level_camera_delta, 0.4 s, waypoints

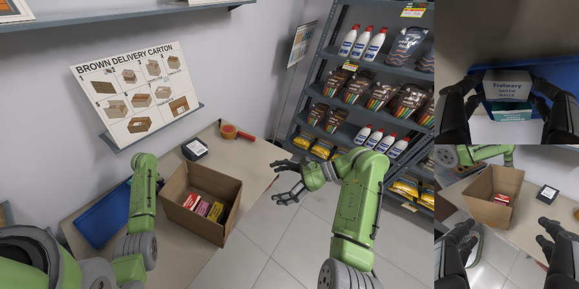R 208 515 358, -77 61 18, 15 -10 98, 110, tips 18 -63 147, 18 63 147, -18 63 147, -18 -63 146. L -334 755 493, -21 96 18, -67 0 -74, 70, tips 18 44 147, 18 -42 147, -18 -42 146, -18 44 147. Base. Camera 784, 0 68 73, 100 0 0

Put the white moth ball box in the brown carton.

R500500500500500500499t500500499i500500500m500500499r500501500 L503460500500499499486t500487498i500523497m500523497r500476496 B500500500
